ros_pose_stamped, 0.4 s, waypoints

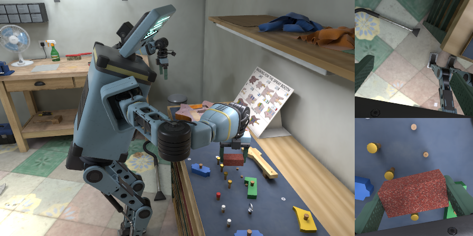R 414 -455 93, 1 0 -100, 92 -39 1, 79. L 374 415 191, 1 0 -100, -2 -100 0, 110. Base. Camera -54 -1164 711, 28 84 -46, 95 -32 -2
right_pose: {position: {x: 0.4137, y: -0.4548, z: 0.0931}, orientation: {x: 0.833, y: 0.553, z: 0.005, w: 0.001}}
right_gripper: {position: 0.0789}
left_pose: {position: {x: 0.3743, y: 0.4149, z: 0.1906}, orientation: {x: 1.000, y: -0.008, z: 0.005, w: 0.000}}
left_gripper: {position: 0.1100}
base: {forward: 0.0000, left: 0.0000, turn_left: 0.000}

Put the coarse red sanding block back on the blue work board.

right_pose: {position: {x: 0.4048, y: -0.5569, z: 0.0931}, orientation: {x: 0.936, y: 0.353, z: 0.001, w: 0.003}}
right_gripper: {position: 0.0689}
left_pose: {position: {x: 0.3744, y: 0.4149, z: 0.1908}, orientation: {x: 1.000, y: -0.008, z: 0.005, w: 0.000}}
base: {forward: 0.0000, left: -0.0002, turn_left: 0.000}
